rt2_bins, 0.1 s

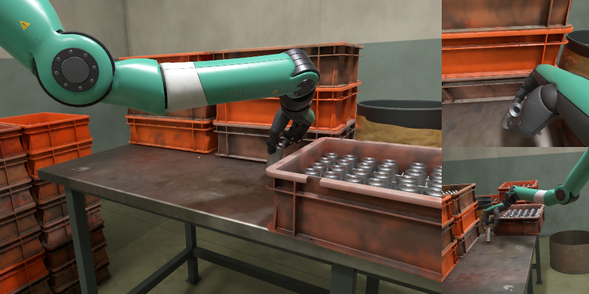R 760 253 88, -24 48 -84, 89 45 0, 15, tips 21 33 153, 23 82 155, 9 55 79. Camera 447 -495 289, 20 95 -24, 98 -22 -4

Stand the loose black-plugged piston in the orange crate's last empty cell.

0 128 128 128 129 129 128 254 128 128 128 128 128 128 128 128 128
